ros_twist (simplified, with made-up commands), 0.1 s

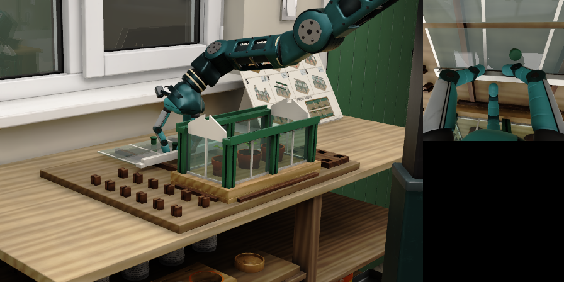R 343 528 951, -3 13 -99, 32 -94 -13, 36, tips 0 -26 153, 23 13 152, -23 13 152. Base. Camera -1211 400 1380, 97 3 -25, 4 -100 3

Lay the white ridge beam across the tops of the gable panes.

twist: {linear: {x: 0.000, y: 0.000, z: 0.000}, angular: {x: 0.00, y: 0.00, z: 0.00}}
gripper: {position: 0.036}
thumb: {thumb_x: 0.000, thumb_y: 0.000, thumb_z: 0.000}
index: {index_x: 0.000, index_y: 0.000, index_z: 0.000}
middle: {middle_x: 0.000, middle_y: 0.000, middle_z: 0.000}
cmd_vel: {linear: {x: 0.000, y: 0.000}, angular: {z: 0.00}}
